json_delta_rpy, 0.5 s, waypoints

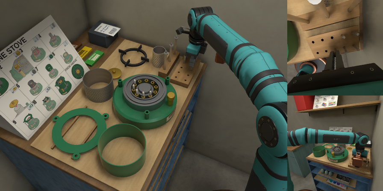R 322 -618 81, 0 0 -100, -25 -97 0, 6. Camera 366 248 827, 13 -64 -75, -98 -20 0

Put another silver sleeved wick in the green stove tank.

{"arm": {"position": {"x": 53.6, "y": 49.8, "z": 87.9}, "rotation": {"roll": -0.1, "pitch": 0.0, "yaw": -0.1}, "grip": 0.00}}
